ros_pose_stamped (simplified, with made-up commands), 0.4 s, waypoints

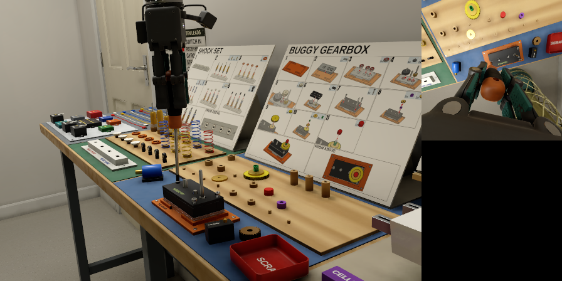R 730 -19 194, 1 0 -100, -79 -61 -1, 30. Camera 213 -557 291, 73 64 -24, 65 -76 -6
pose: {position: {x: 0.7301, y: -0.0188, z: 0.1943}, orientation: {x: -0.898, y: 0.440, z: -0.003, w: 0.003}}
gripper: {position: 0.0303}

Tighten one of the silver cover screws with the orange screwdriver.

pose: {position: {x: 0.7266, y: -0.0192, z: 0.1911}, orientation: {x: -0.656, y: 0.755, z: 0.002, w: 0.004}}
gripper: {position: 0.0211}
